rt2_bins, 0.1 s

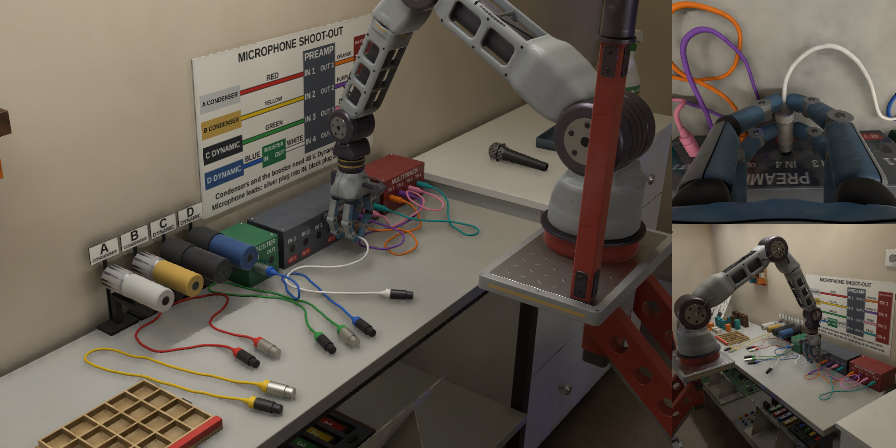R 760 -60 48, -1 0 -100, 2 100 0, 2, tips 19 -8 146, 18 9 146, -18 16 146, -18 -14 146. Base. Camera -308 1359 866, 56 -72 -41, -79 -62 0

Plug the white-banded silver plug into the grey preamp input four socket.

0 130 128 128 128 128 128 255 128 128 128 128 128 128 128 128 128 128 128 128 128 128 128
